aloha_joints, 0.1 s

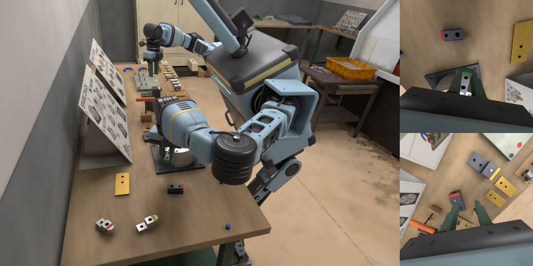R joints 114 85 -66 120 99 -107 78, 379 -433 183, 0 -1 -100, -67 -74 0, 39. L joints 122 45 -93 122 -88 86 -41, 420 165 82, -2 -5 -100, 89 -46 0, 20. Torso joints 380. Base. Camera 563 896 661, -28 -80 -53, -95 29 8
[2.121, 0.787, -1.626, 2.131, -1.528, 1.494, -0.712, 0.18, 1.997, 1.488, -1.159, 2.100, 1.730, -1.862, 1.364, 0.35, 0.380, 0.000, 0.000, 0.000]

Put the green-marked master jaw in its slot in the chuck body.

[2.134, 0.757, -1.634, 2.134, -1.543, 1.520, -0.714, 0.14, 1.997, 1.488, -1.159, 2.100, 1.730, -1.862, 1.364, 0.35, 0.380, 0.000, 0.000, 0.000]
